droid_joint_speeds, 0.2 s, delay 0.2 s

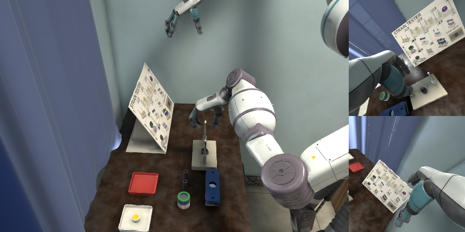R joints -4 146 -36 109 33 17 101, 529 -626 469, 0 0 -100, 100 0 0, 119, tips 21 -14 152, 30 130 154, 6 130 155. L joints 66 6 -86 106 21 -92 78, 507 -266 197, 1 -1 -100, -97 25 -2, 41, tips 22 -28 153, 33 -88 154, 9 -89 154. Torso joints 560. Base. Camera 786 710 976, -12 -80 -59, -99 16 -2

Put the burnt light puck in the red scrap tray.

[0.00, -0.01, -0.01, 0.00, 0.00, 0.00, 0.00, 0.00, 0.000, 0.000, 0.000, 0.000, 0.000, 0.000, 0.000, 0.000, 0.000, 0.00, -0.01, 0.00, 0.00, 0.00, 0.00, 0.00, 0.65, 0.000, 0.000, 0.000, 0.000, 0.000, 0.000, 0.000, 0.000, 0.000, 0.000, 0.000, 0.000, 0.00]
